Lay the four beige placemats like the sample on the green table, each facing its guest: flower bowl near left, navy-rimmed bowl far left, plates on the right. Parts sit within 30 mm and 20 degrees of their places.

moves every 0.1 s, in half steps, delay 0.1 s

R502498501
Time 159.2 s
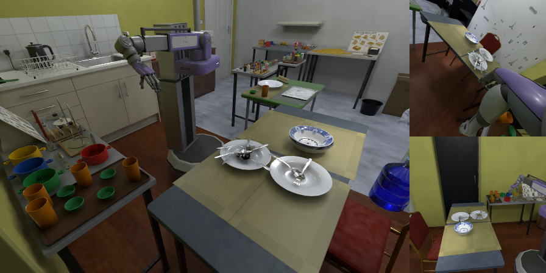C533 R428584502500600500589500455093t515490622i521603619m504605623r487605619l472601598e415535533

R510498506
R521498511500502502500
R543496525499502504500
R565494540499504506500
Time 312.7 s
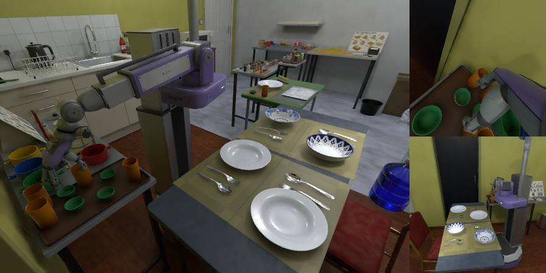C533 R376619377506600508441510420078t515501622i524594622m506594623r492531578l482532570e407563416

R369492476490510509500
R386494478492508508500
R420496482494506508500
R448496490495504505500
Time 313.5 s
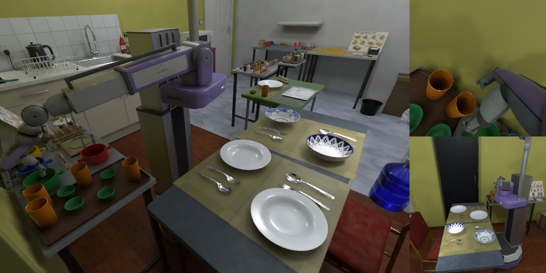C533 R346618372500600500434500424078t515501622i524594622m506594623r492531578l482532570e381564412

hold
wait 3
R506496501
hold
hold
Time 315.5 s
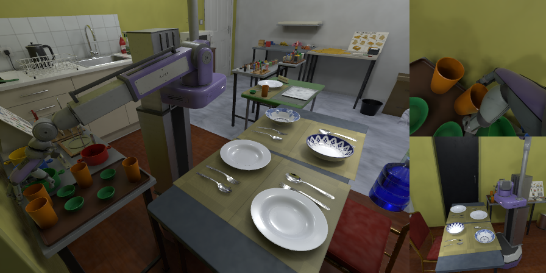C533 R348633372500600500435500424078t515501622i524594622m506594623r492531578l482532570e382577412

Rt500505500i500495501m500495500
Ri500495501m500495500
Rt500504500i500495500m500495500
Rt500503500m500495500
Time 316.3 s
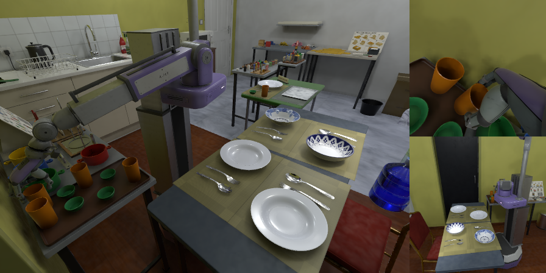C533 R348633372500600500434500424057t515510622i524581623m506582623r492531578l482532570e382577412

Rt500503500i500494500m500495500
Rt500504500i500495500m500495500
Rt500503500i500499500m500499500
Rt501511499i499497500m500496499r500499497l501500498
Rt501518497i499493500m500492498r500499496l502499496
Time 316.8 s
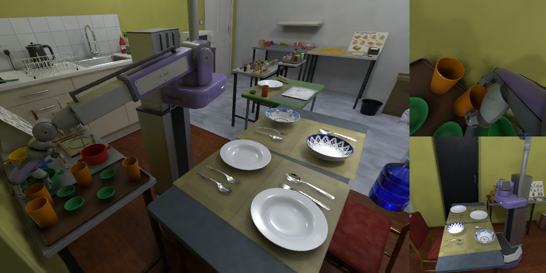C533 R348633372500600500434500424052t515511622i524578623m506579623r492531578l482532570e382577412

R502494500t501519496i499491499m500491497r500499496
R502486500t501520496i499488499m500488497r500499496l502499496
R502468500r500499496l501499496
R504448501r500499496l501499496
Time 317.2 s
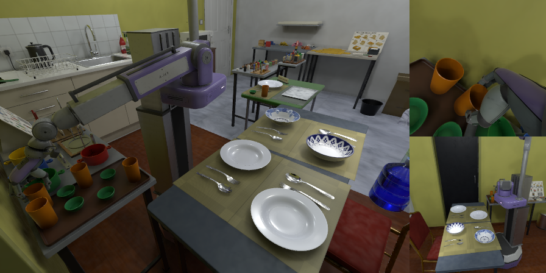C533 R348631372500600500434500424050t515513622i524578623m506578623r492530574l483531565e382575412

R504440501r500499496l501500496
R502448501m500489498r500499496l501500497
R502466500r500499496
R502482500t500520496r500499496l500500498
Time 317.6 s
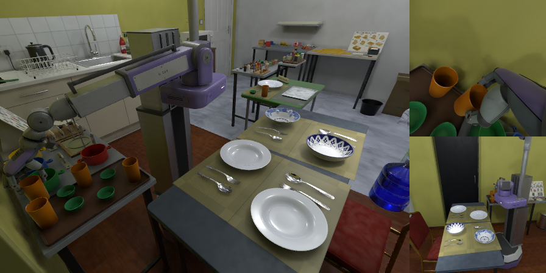C533 R348621372500600500434500424050t515513622i524577623m506578623r492529569l484530560e382567412

hold
hold
R513498503r500500497l500501499
R528498506
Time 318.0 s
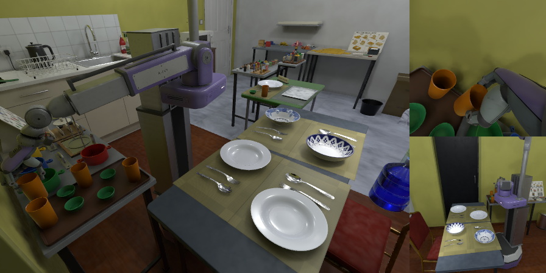C533 R348620372500600500434500424050t515513622i524577623m506578623r492528567l483530558e383566412

R554498512
R578500516
R600502521r500501498
R613502525
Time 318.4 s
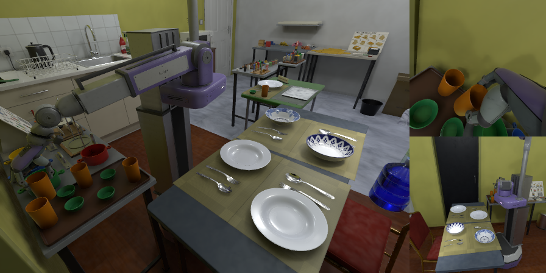C533 R357620374500600500434500424050t515513622i524577623m506578623r492528565l483531557e391566414

R619500525
R621500525
R619502517
R616502503
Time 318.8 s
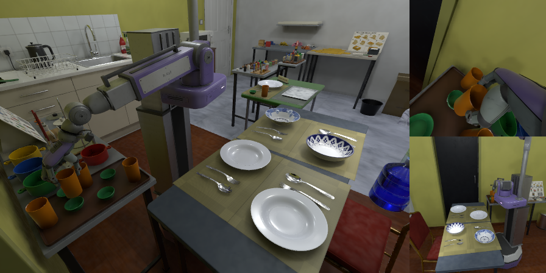C533 R382621379499600500434499425050t515513622i524577623m506578623r492529564l483531557e417566421

R613502483
R607502466
R605502450
R606502444
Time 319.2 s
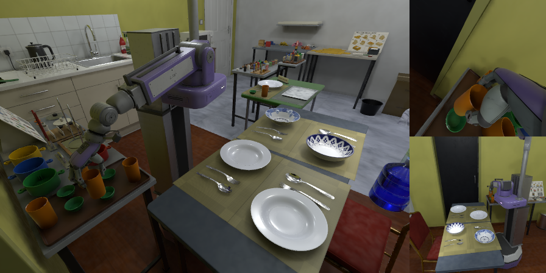C533 R403622375499600500434500425050t515513622i524577623m506578623r492529564l483531557e435566418

R608502445
R611502449
R614502454
R616502460
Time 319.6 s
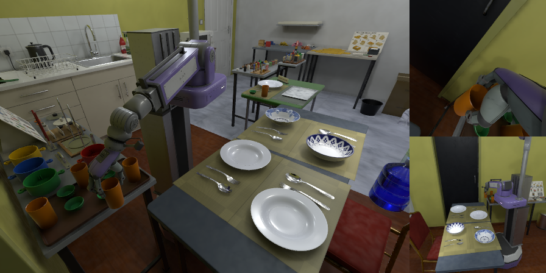C533 R425622364499600500434500425050t515513622i524577623m506578623r492529564l483531557e452567409

R616500468
R621500471
R622500477
R620500484
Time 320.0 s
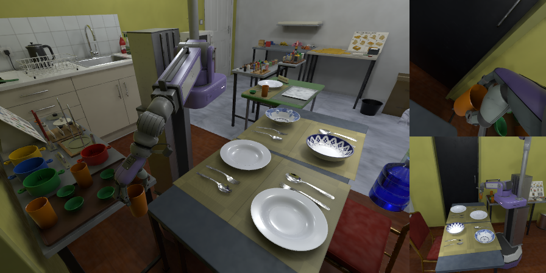C533 R448623357499600500434500425050t515513622i524577623m506578623r492529564l483531557e471567404

R619500490
R620500496t502520496
R622500502
R621498508
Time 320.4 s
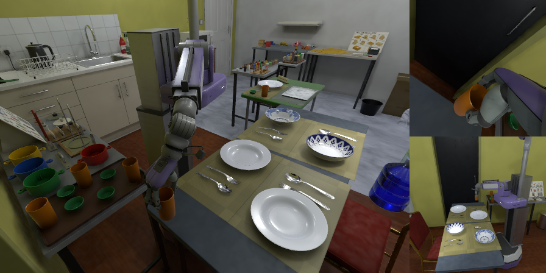C533 R468623355499600500434499425050t515513622i524577623m506578623r492529564l483531557e485567403

R620498512
R620498519
R617498526
R619498531
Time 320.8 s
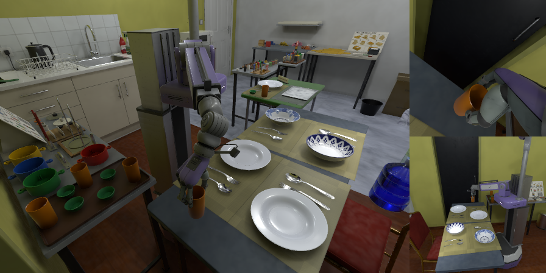C533 R492623357499600500434499425050t515513622i524577623m506578623r492529564l483531557e504567405

R616500536
R615500541
R610500548
R607498553
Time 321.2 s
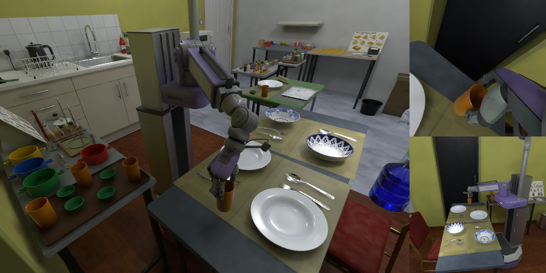C533 R515623363499600500434499425050t515513622i524577623m506578623r492529564l483531557e522567410

R607498559
R604498564
R598500567
R595500572
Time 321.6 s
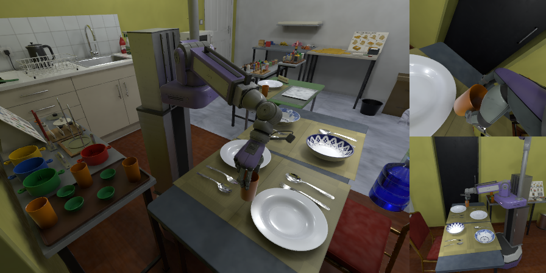C533 R539623376499600499434499425050t515513622i524577623m506578623r492529564l483531557e543567421

R591500579
R586498584
R579498590
R574498593
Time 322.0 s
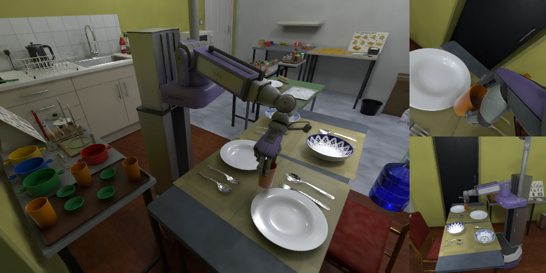C533 R555623389499600499434499425050t515513622i524577623m506578623r492529564l483531557e554567431

R568500597
R568500595
R574500585
R582502575
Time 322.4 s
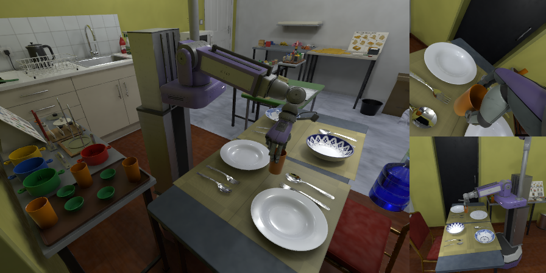C533 R571623410499600499434499424050t515513622i524577623m506578623r492529564l483531557e568567449

R587510553
R589520536
R577536521
R556546511
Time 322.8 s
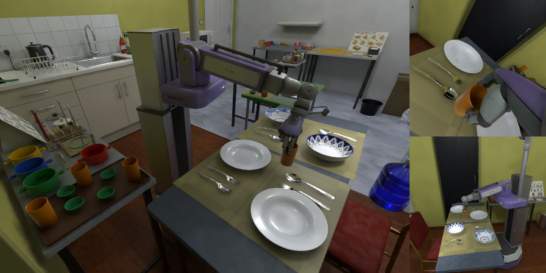C533 R589626420499600499434499425050t515513622i524577623m506578623r492529564l483531557e584571454

R532546505
R515538503
R502526501t500520496
R498514500t500515497i500492499m500492498
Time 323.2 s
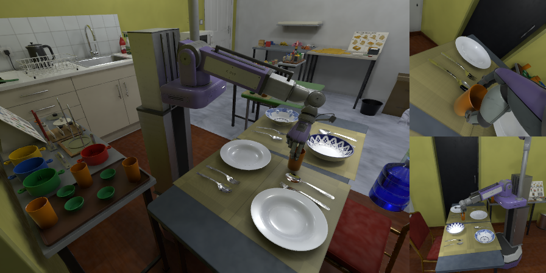C533 R595634421500600500434500424050t515513622i524577623m506578623r492529564l483531557e588577454

R498506499t500505500i500497500m500497500
Rt500499500i500501500m500501500r500500501
Rr500500501
Rt500499500i500501500m500501500r500500499
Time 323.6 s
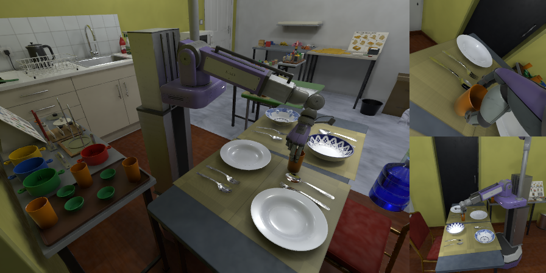C533 R595636421500600500434500424053t515511623i524579623m506580623r493529565l483531557e588578454

Rm500501500r500500499
Rt501497500i500503500m500503500
Rt501494499i500508500m500507500r500500503l500500503
Rt500492499i500510499m500509499r499501506l500500505
Ri500510499m500509499l500501510
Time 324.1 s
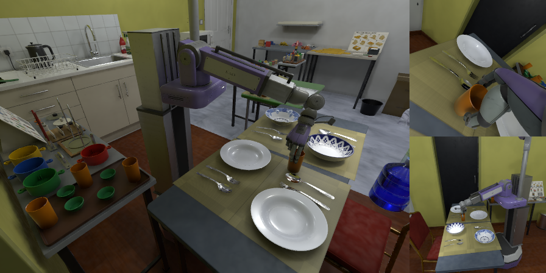C533 R595636421500600500434500424063t516507622i524585623m506585623r493529566l483531558e588578454

Rm500506500r499502509l500501506
Rt499500500
Rt500501500r500501503l500500502
Rr500501502l500501505
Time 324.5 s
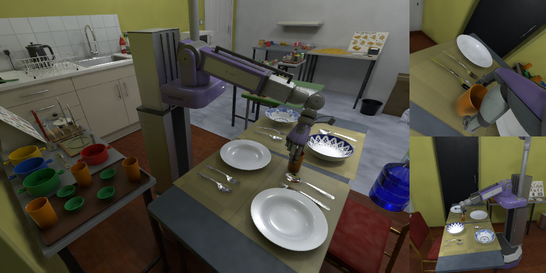C533 R595636421500600500434500424075t515503622i524592622m506592623r492531576l483532565e588578454

hold
Rr500500502l500501502
Rl500500502
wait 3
R496500499
hold
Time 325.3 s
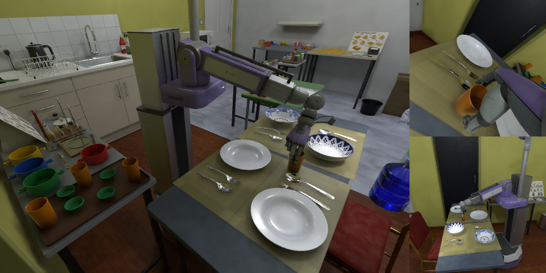C533 R595636421500600500434500424074t515503622i524593622m506593623r492531579l482532570e588578454

hold
hold
R498490500
R496478499
